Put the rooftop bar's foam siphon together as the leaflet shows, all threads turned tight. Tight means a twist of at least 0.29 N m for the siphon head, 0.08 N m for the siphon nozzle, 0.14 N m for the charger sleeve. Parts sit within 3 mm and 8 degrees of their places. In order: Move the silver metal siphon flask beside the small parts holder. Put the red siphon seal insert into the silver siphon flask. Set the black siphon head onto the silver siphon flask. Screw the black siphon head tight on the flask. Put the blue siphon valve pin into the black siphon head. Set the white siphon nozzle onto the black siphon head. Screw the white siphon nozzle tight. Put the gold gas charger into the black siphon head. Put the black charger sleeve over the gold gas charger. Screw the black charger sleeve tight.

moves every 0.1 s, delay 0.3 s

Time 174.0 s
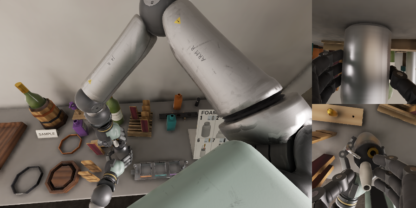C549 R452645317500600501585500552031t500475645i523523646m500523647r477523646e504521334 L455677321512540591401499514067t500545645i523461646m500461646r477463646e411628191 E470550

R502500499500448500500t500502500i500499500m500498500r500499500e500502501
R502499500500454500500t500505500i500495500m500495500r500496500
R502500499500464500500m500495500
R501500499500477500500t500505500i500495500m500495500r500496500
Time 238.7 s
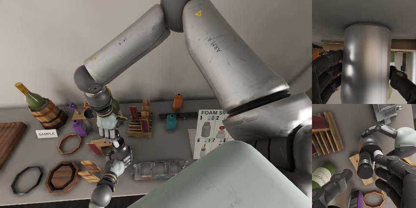C549 R453633326500600500499500400037t500472645i523526647m500526647r477526646e514519339 L455677321512540591401499514067t500545645i523461646m500461646r477463646e411628191 E470550

R501499498500446500500e494491492
R501499498500446500500e498497497
R501500499500446500500e499501500
R500499499500447500500e499500500
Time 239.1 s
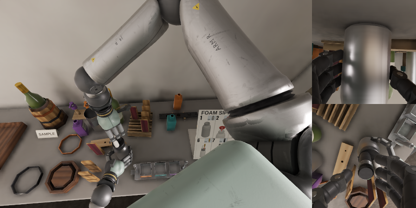C549 R453633325500600500572500431036t500472645i523526647m500526647r477526646e512514335 L455678321512540591401499514067t500545645i523461646m500461646r477463646e411628190 E470550

R501499499500446500500e500502501
R501499498500445500500
R501499498499446500500e500500500
R501499499499447500500t500502500i500498500m500498500r500499500e500501501
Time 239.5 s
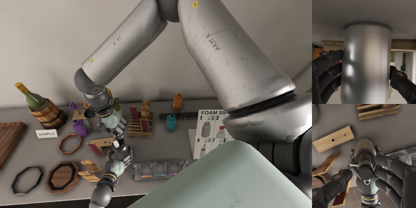C549 R453633325500600500600500505036t500472645i523526647m500526647r477526646e512514335 L455677321512540591401499514067t500545645i523461646m500461646r477463646e411628191 E470550

R502500500500454500500t500505500i500495500m500495500r500496500e501502502
R502499499500464500500m500495500e501503502
R502499499500477500500t500505500i500495500m500495500r500496500
R501499499500488500500t500505500i500495500m500495500r500496500
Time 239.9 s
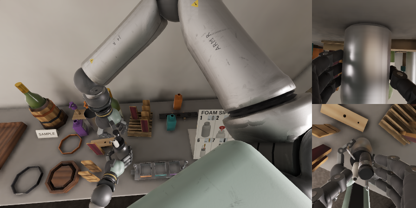C549 R453633325500600500566500575035t500473645i523525647m500526647r477525646e512514335 L455678321512540591401499514067t500545645i523461646m500461646r477463646e411628191 E470550

R501499499500495500500t500505500i500495500m500500499r500496500
Rt500505500i500495500r500496500
Rt500505500i500495500m500501499r500496500
Rt500502500i500495500r500496500
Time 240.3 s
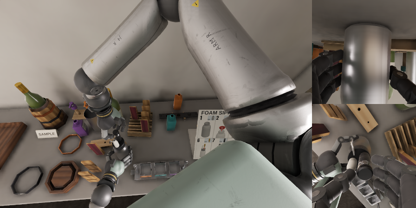C549 R453633324500600500540500592025t500478645i523519647m500522647r477521646e512513335 L455677321512540591401499514067t500545645i523461646m500461646r477463646e411628190 E470550

R501499499500501500500t500499500i500495500m500501500r500496500
R501499500500504500500i500495500r500496500
R501500500500509500500i500495500r500496500
R501500500500519501500i500495500r500496500
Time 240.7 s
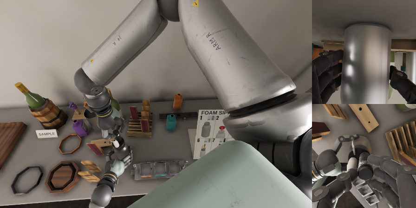C549 R453633324500600500540500592024t500481645i523513647m500523646r477516646e512513335 L455677321512540591401499514067t500545645i523461646m500461646r477463646e411628191 E470550

R500500499501530501500i500495500r500496500
R500500499500542500500i500495500r500496500
R499499500500551500500r500495500
R499499500500556500500r500495500
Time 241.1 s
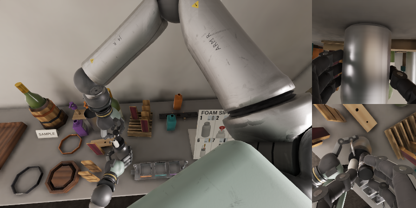C549 R453633325499600500559500581026t500480645i523508647m500524646r477512646e513516337 L455677321512540591401499514067t500545645i523461646m500461646r477463646e411628191 E470550

R499499501501557500500m500500501r500495500
R500500501501557500500t500509497i500495498m500495499r500497498e502514506
R500500501500558500500t500518492i500491495m500490497r500494496
R500500502500557500500t500525488i500488493m500485495r500491494
